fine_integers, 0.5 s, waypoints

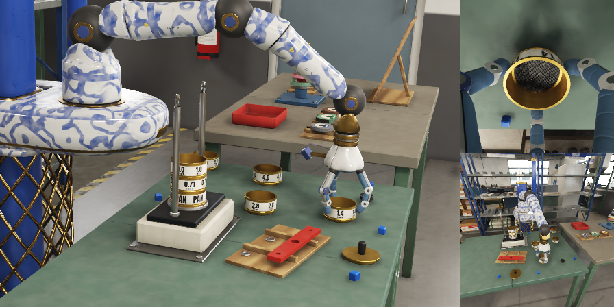R 660 101 774, 0 0 -100, 50 86 0, 74, tips 0 -45 146, 38 22 147, -39 23 146. Base. Camera 903 -1625 1384, -28 92 -28, 95 30 4
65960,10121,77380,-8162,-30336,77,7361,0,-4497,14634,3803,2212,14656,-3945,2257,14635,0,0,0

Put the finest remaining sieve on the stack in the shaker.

63960,8210,83053,-8166,-30341,83,5774,0,-3028,14343,2131,1227,14272,-2077,1176,14236,-16,-4,2
